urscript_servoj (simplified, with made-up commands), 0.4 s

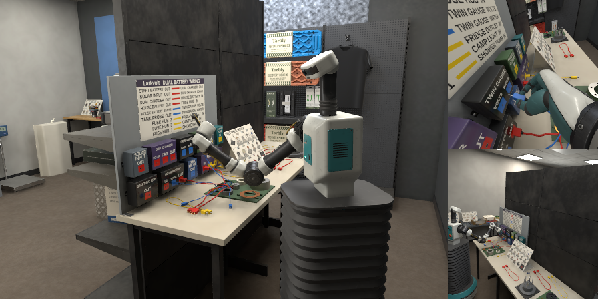R joints 42 19 89 -45 -103 115, 523 -518 1103, 59 -51 -63, -63 -77 3, 2, tips 16 35 124, 16 58 125, 7 45 62, -10 43 55, -22 42 51. Torso joints 335. Base. Camera 481 1209 1453, -6 -98 -21, -100 7 -2
servoj([0.7373, 0.3337, 1.5482, -0.7791, -1.7944, 2.0145])
rq_move(250)
set_thumb([0.016, 0.035, 0.124])
set_index([0.016, 0.058, 0.125])
set_middle([0.007, 0.045, 0.062])
set_ring([-0.010, 0.043, 0.055])
set_little([-0.022, 0.042, 0.051])
set_torso([0.335])
set_base([0.000, 0.000, 0.0000])

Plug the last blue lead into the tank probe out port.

servoj([0.5826, 0.4532, 1.4485, -0.5407, -1.6886, 2.1016])
rq_move(255)
set_thumb([0.019, 0.058, 0.115])
set_index([0.020, 0.036, 0.115])
set_middle([0.007, 0.045, 0.063])
set_ring([-0.011, 0.043, 0.056])
set_little([-0.021, 0.042, 0.051])
